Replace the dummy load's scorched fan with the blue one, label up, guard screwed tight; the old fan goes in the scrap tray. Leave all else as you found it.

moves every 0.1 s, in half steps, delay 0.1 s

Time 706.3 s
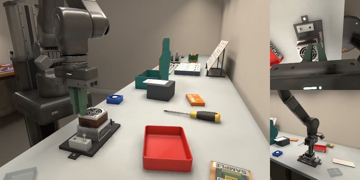C517 R462554364500600500414500551013e437422416

R499500501500616500500
R499500501500616500500
R500500500500616500500
R500498503500616500500
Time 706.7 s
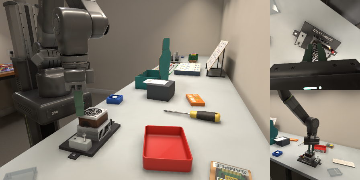C517 R462554364500600500486500599013e437422416

R500498503500618500500
R499498501500618500500
R500500500500616500500
R499500501500616500500
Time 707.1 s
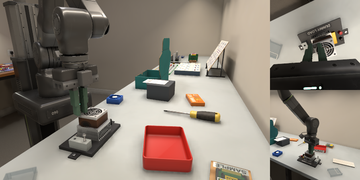C517 R463553364500600500568500573013e437422416

R499498501500616500500
R499498501500616500500
R499500501500618500500
R499500501500618500500
